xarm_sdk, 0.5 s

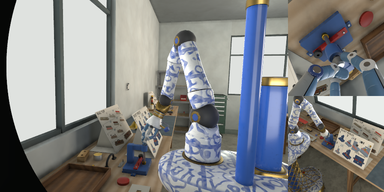R 345 -178 149, 38 18 -91, 79 45 42, 19, tips 0 16 126, 18 8 150, -15 6 149. Base. Camera 103 764 485, 26 -96 -9, -96 -27 2
arm.set_servo_cartesian([344.9, -178.0, 149.3, 155.0, 1.5, 118.7])
arm.set_gripper_position(112)
arm.move_thumb(0.0, 16.1, 126.1)
arm.move_index(18.2, 8.1, 149.9)
arm.move_middle(-14.9, 5.7, 149.4)
base.move(0.0, 0.0, 0.0)

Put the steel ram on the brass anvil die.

arm.set_servo_cartesian([345.0, -178.1, 149.9, 154.9, 1.5, 118.7])
arm.set_gripper_position(155)
arm.move_thumb(0.0, 15.2, 125.1)
arm.move_index(23.7, 11.6, 149.5)
arm.move_middle(-19.9, 8.7, 148.4)
base.move(0.1, 0.1, 0.0)
